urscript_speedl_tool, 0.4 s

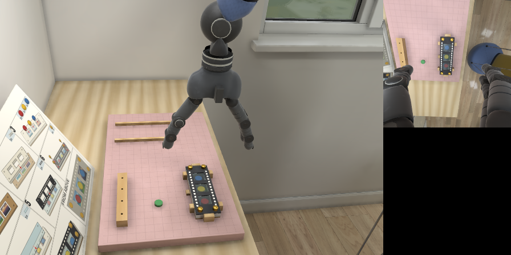R 66 448 642, 0 100 0, 99 0 15, 152, tips 0 -91 177, 15 90 178, -15 91 178. Camera 1502, 3 55 84, 100 -6 0

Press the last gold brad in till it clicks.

speedl(in_tool([-0.015, -0.003, 0.000, 0.00, 0.00, 0.00]), a=5)
rq_move(0)
set_thumb([0.000, 0.000, 0.000])
set_index([0.000, 0.000, 0.000])
set_middle([0.000, 0.000, 0.000])
